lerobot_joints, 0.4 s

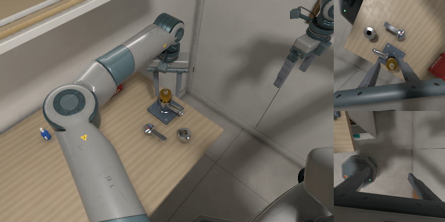R joints 8 110 9 125 -64 92 -145, 376 -471 204, 0 0 -100, 0 -100 0, 128. L joints 103 1 -91 77 -77 92 -141, 603 -107 132, -1 0 -100, 60 80 -1, 61. Torso joints 587. Base. Camera 155 218 771, 48 -35 -81, -57 -82 2
{"right_j1.pos": 7.8, "right_j2.pos": 110.4, "right_j3.pos": 8.9, "right_j4.pos": 124.7, "right_j5.pos": -63.8, "right_j6.pos": 91.7, "right_j7.pos": -144.8, "right_grip.pos": 100, "left_j1.pos": 102.7, "left_j2.pos": 1.0, "left_j3.pos": -91.5, "left_j4.pos": 76.9, "left_j5.pos": -77.0, "left_j6.pos": 91.7, "left_j7.pos": -140.8, "left_grip.pos": 48, "t1.pos": 587.0, "forward.pos": 0.0, "left.pos": 0.0, "turn_left.pos": 0.0}

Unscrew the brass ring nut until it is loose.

{"right_j1.pos": 7.9, "right_j2.pos": 110.4, "right_j3.pos": 8.8, "right_j4.pos": 124.7, "right_j5.pos": -63.7, "right_j6.pos": 91.7, "right_j7.pos": -144.8, "right_grip.pos": 100, "left_j1.pos": 100.2, "left_j2.pos": -0.3, "left_j3.pos": -92.9, "left_j4.pos": 73.9, "left_j5.pos": -79.5, "left_j6.pos": 90.0, "left_j7.pos": -144.2, "left_grip.pos": 48, "t1.pos": 587.1, "forward.pos": 0.1, "left.pos": 0.0, "turn_left.pos": 0.0}
